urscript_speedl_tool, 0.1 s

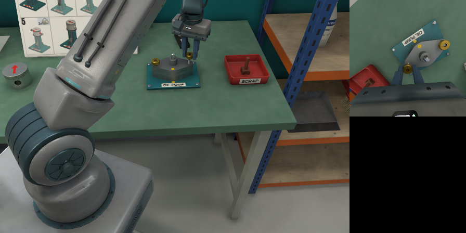R 53 534 788, 0 100 1, -92 0 40, 25. Base. Camera 625, 0 73 69, 100 0 0

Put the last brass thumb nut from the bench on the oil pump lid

speedl(in_tool([-0.001, 0.005, 0.012, 0.00, 0.00, -0.23]), a=5)
rq_move(255)
set_base([0.000, 0.000, 0.00])
